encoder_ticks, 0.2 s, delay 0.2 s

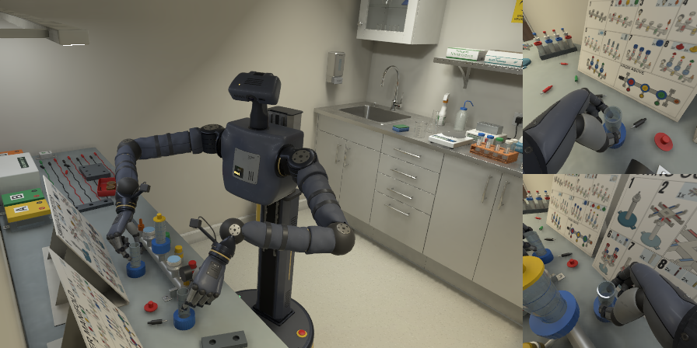R joints 82 40 -90 98 -112 40 -113, 600 -39 69, -8 53 -84, 99 16 1, 15, tips 15 25 124, 15 67 125, 7 44 69, -10 40 61, -21 39 55. L joints 58 52 -59 104 36 -68 100, 646 249 70, 35 -42 -84, -77 -64 0, 14, tips 15 -26 124, 15 -67 125, 7 -43 68, -10 -40 61, -21 -39 55. Torso joints 636. Base. Camera 1217 929 793, -73 -57 -38, -63 78 4
2980,2505,1027,3158,778,2498,760,15,15,25,124,15,67,125,7,44,69,-10,40,61,-21,39,55,2710,2644,1381,3229,2456,1277,3186,14,15,-26,124,15,-67,125,7,-43,68,-10,-40,61,-21,-39,55,636,0,0,2048

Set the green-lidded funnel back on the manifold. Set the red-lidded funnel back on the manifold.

3055,2517,1038,3178,857,2548,741,1,15,33,123,16,59,123,7,44,65,-10,40,58,-21,40,53,2772,2642,1402,3248,2511,1206,3163,1,15,-34,122,16,-59,124,7,-43,65,-10,-41,57,-21,-40,53,636,0,0,2048
